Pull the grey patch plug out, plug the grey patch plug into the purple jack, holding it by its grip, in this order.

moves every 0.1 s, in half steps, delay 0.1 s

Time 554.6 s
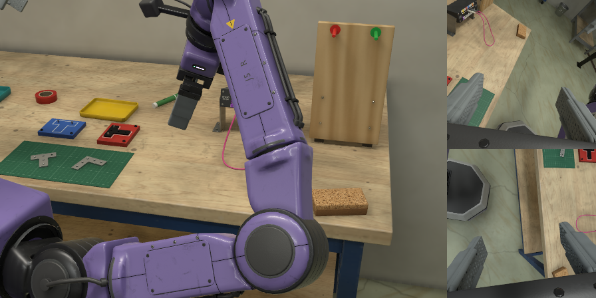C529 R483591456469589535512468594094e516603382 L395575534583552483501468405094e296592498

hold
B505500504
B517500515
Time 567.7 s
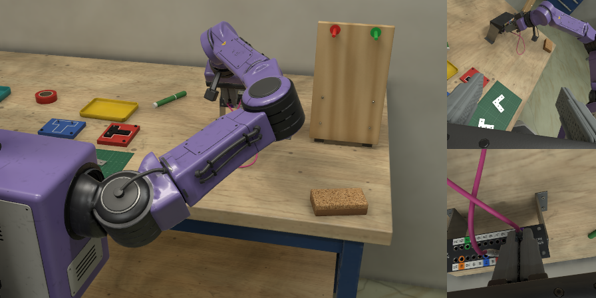C529 R502649581511586550402500521007e519602473 L384575562585552498517468407094e293592508

R499498498500500500510
R500498500500500500509
hold
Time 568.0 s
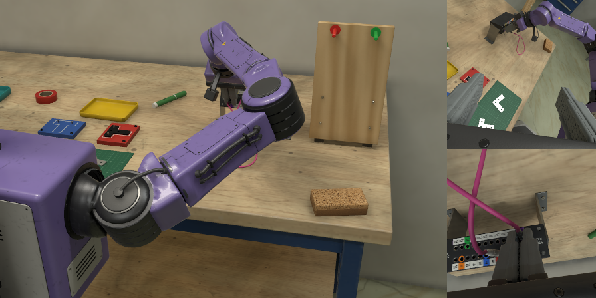C529 R502649581511586550402500521007e519602473 L384575562585552498517468407094e293592508

hold
R498492496
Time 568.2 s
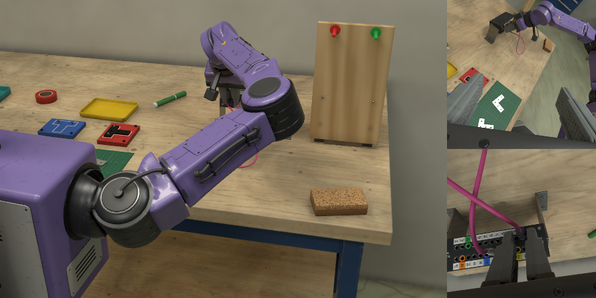C529 R502648581511586550402500521016e519602473 L384575561585552498517468407094e293592508

R496478488
R493454474
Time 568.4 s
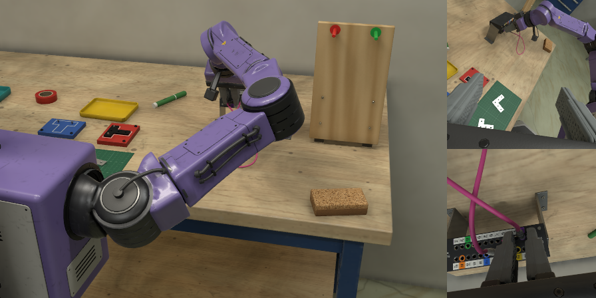C529 R502648581511586550402500521016e519602473 L384575561585552498517468407094e293592508

R491438462500500500530
R491424453
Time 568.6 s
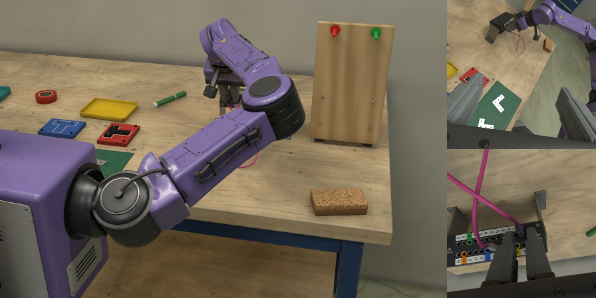C529 R502645580511586550402500521016e519601472 L384575562585552498517468407094e293592508

R491420448498502501540
R487416446498500501540
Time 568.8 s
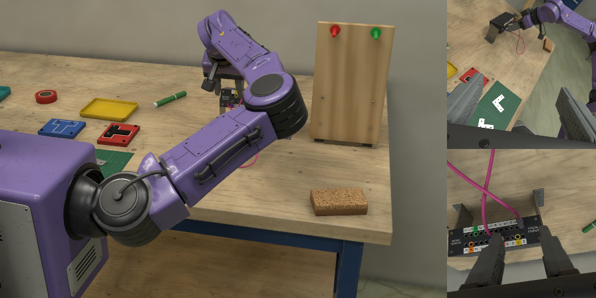C529 R501639576511586550402500521046e520599468 L384575561585552498517468407094e293592508

R488420447498500501521
R489432454
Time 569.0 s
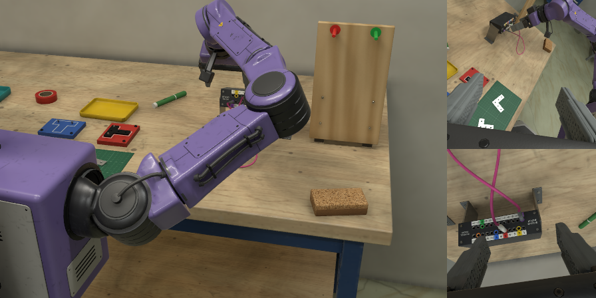C529 R500632572511586550402500521086e521596465 L384575561585552498517468407094e293592508

R493448465
R496468479
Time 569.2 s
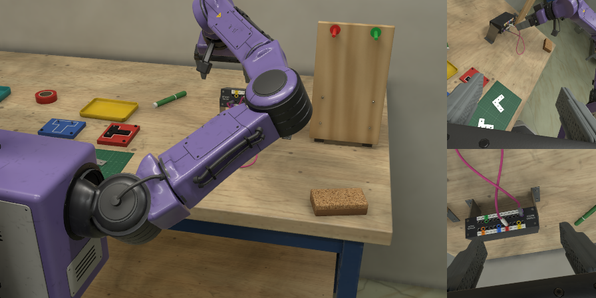C529 R499626567510586550402500521094e521594462 L384575561585552498517468407094e293592508

hold
hold
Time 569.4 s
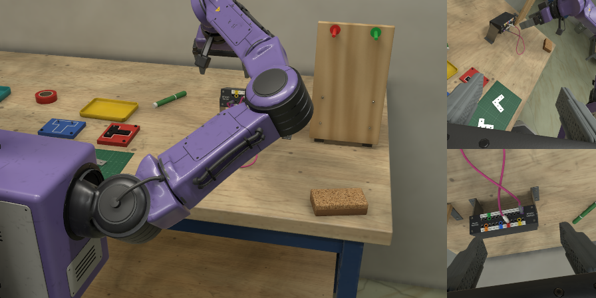C529 R499622565510586550402500521094e521593460 L384575561585552498517468407094e293592508

hold
hold
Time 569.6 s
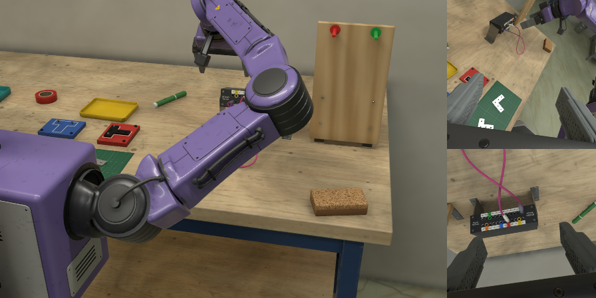C529 R498622565510586550402500521094e521592460 L384575561585552498517468407094e293592508

hold
hold
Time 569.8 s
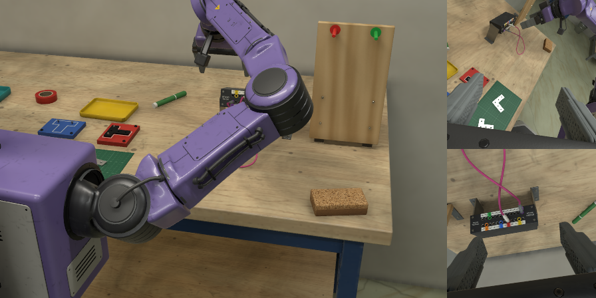C529 R498622565510586550402500521094e521592460 L384575561585552498517468407094e293592508

hold
hold
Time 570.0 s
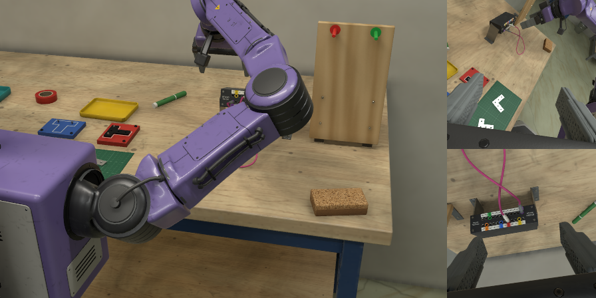C529 R498622565510586550402500521094e521592460 L384575561585552498517468407094e293592508

hold
hold
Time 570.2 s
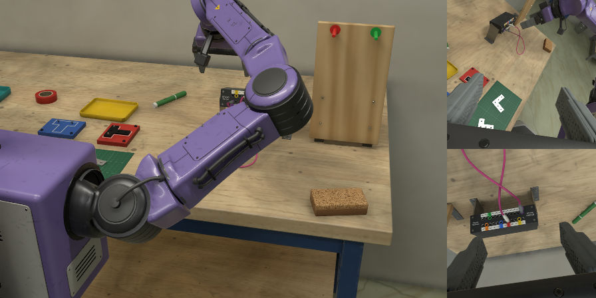C529 R498622565510586550402500521094e521592460 L384575561585552498517468407094e293592508

done
